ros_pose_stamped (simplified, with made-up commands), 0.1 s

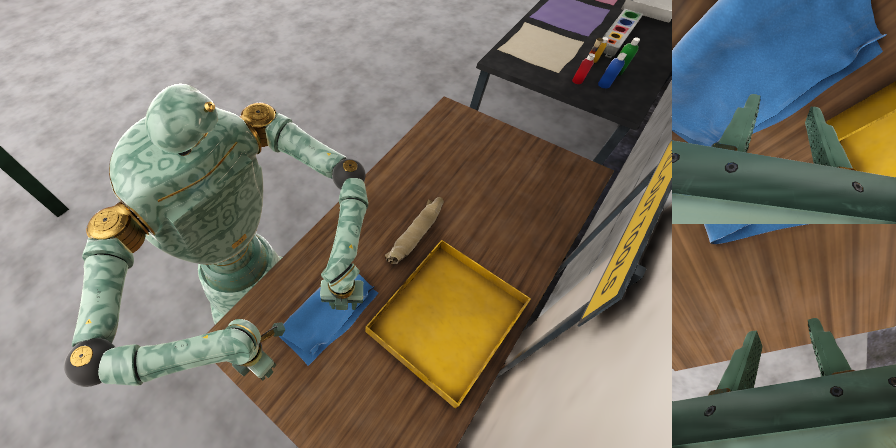R 513 -223 99, 1 1 -100, 100 2 1, 48. L 564 47 73, 0 1 -100, 79 62 1, 48. Base. Camera 849 -243 1106, -39 39 -83, 76 65 -5
right_pose: {position: {x: 0.5132, y: -0.2228, z: 0.0988}, orientation: {x: 0.702, y: 0.712, z: 0.007, w: 0.002}}
right_gripper: {position: 0.0482}
left_pose: {position: {x: 0.5645, y: 0.0466, z: 0.0731}, orientation: {x: 0.438, y: 0.899, z: 0.004, w: 0.001}}
left_gripper: {position: 0.0477}
base: {forward: 0.0000, left: 0.0000, turn_left: 0.000}

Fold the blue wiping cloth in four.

right_pose: {position: {x: 0.4845, y: -0.2777, z: 0.1171}, orientation: {x: 0.702, y: 0.712, z: 0.001, w: -0.001}}
left_pose: {position: {x: 0.5549, y: 0.0052, z: 0.0720}, orientation: {x: 0.312, y: 0.950, z: 0.004, w: 0.000}}
